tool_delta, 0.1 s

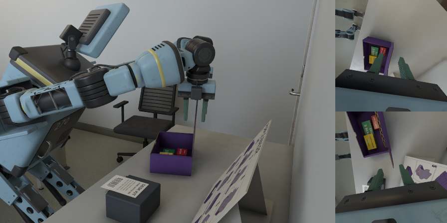R 96 270 842, 1 99 14, 99 1 -12, 45. L 136 269 1156, -4 99 -13, 99 3 -11, 43. Base. Camera 510, 1 29 96, 100 -4 0

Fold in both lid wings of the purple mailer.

R500501504500500500500 L500500504499500500500 B500500500
